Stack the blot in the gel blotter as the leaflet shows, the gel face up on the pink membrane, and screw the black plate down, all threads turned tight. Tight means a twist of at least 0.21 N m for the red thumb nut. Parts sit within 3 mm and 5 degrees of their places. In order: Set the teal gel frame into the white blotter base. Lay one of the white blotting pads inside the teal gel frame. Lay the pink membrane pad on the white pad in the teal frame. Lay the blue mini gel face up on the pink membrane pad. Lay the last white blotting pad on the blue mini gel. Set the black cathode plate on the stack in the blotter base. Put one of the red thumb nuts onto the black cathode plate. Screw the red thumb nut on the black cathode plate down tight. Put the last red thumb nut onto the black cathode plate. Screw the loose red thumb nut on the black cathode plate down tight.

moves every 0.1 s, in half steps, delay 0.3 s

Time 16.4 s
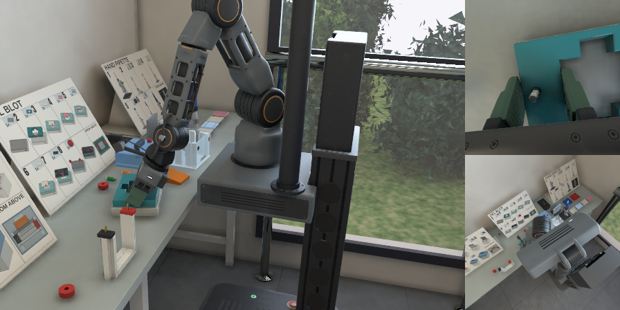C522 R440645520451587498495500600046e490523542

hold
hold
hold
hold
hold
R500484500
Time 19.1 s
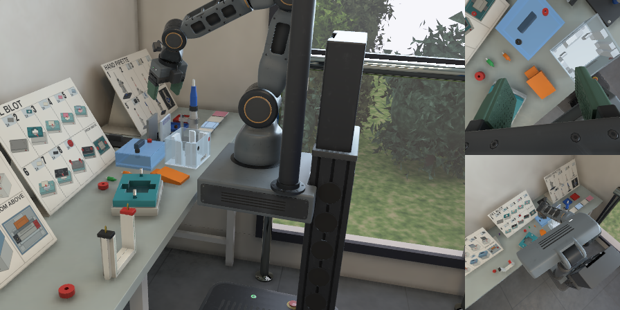C522 R451592596480593531578496562073e538514564

R533492613508544502500
R534494614510542502500
R534498614510542502500
R533504613507540503500
R534508614507538503500
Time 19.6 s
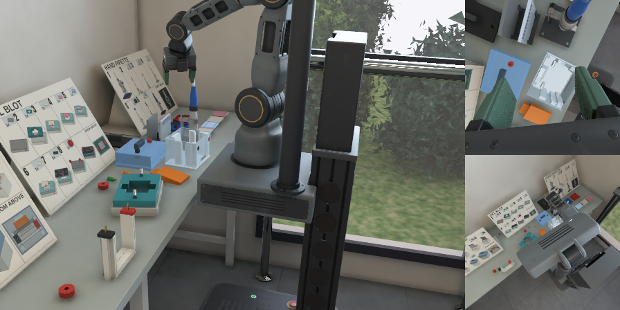C522 R460589629495591541598496522073e528512563

R537512613510536502500
R535516612510532502500
R534518609508528502500
R534524609506522501500
R533530607504514500500
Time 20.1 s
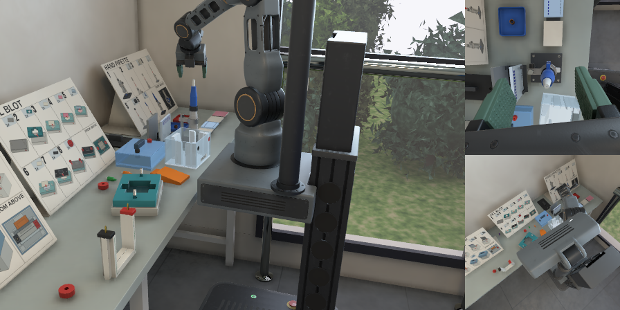C522 R469591656506588546600499491073e518512572

R532534604
R532540604503502499500
R533546602
R532554600
R529562593
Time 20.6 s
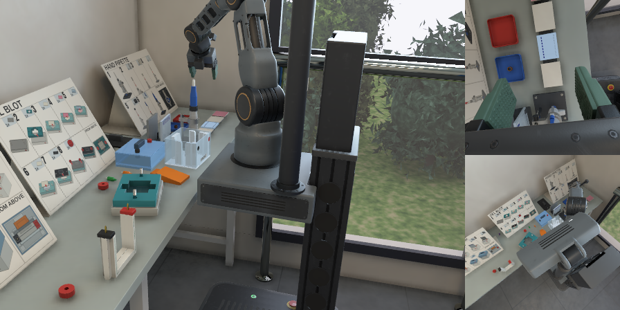C522 R477598684511587548597500477073e509517591

R526570590
R523580582
R520590569
R514596553
R511596538
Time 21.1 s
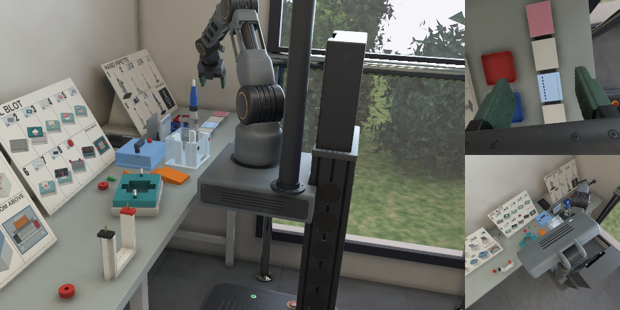C522 R485614710511587548597500477073e506528612

R505582522
R502558510
R501532503
R500514500
hold
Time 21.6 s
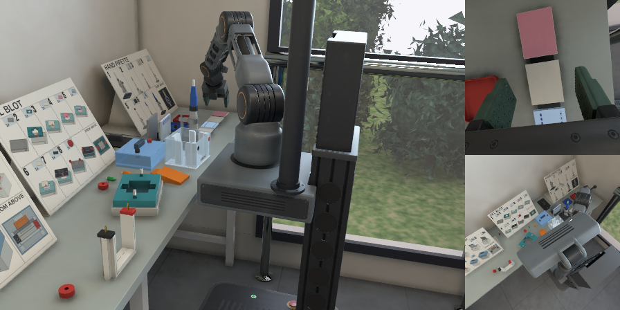C522 R488636720511587548597500476073e504544628

hold
R496518498
R493536497
R493540497
R495536497
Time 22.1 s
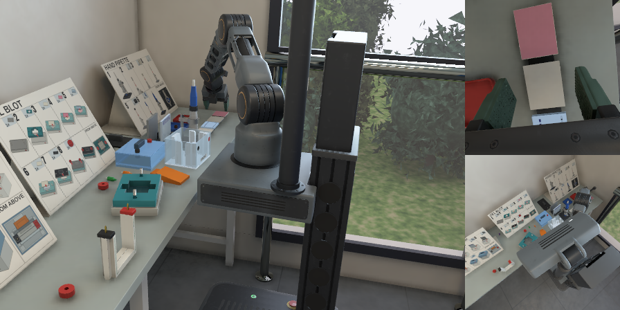C522 R488640720511587549597500477073e504546629

R498528499
R500522500
R500512500
hold
hold
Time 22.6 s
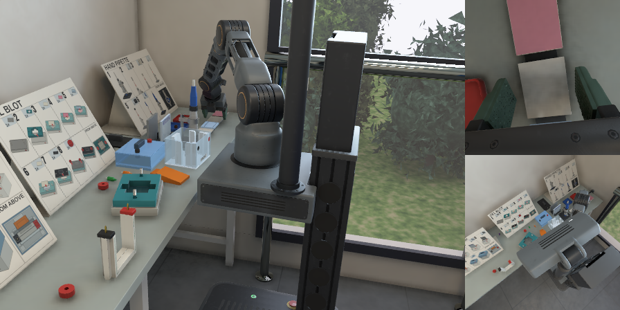C522 R487650720512587548597500477073e502552633

R500500500498500499482
hold
hold
hold
hold
hold
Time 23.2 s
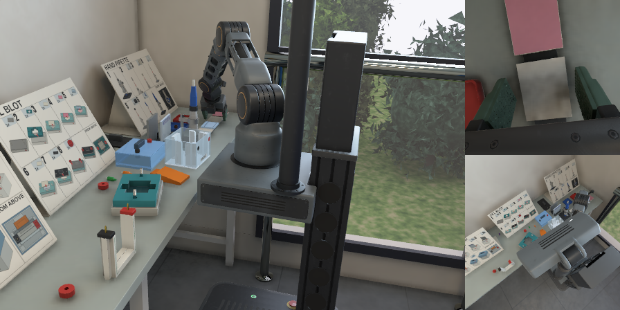C522 R487650720512587548597500477071e502552633

hold
hold
R502484496
R505466489
R515450467
R528444442
